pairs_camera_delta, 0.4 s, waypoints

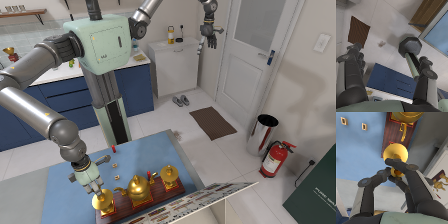R -300 304 717, 4 78 63, 64 47 -61, 24, tips 0 -9 142, 23 -6 143, 0 33 147, -23 -4 144. L 240 -398 1099, 3 78 63, -68 48 -56, 126, tips 0 76 145, 23 -74 147, 0 -74 147, -23 -74 147. Base. Camera 906, -3 -78 -63

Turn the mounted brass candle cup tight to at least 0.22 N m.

R: position x=+2 y=-3 z=-1 rotation rx=+0.1 ry=+9.6 rz=+7.9 grip=-15 thumb thumb_x=+0 thumb_y=+23 thumb_z=-15 index index_x=+0 index_y=+6 index_z=+3 middle middle_x=+0 middle_y=-36 middle_z=-13 ring ring_x=+0 ring_y=+1 ring_z=+0 | L: position x=+0 y=-1 z=+0 | base forward=+0 left=+0 turn_left=+0.0
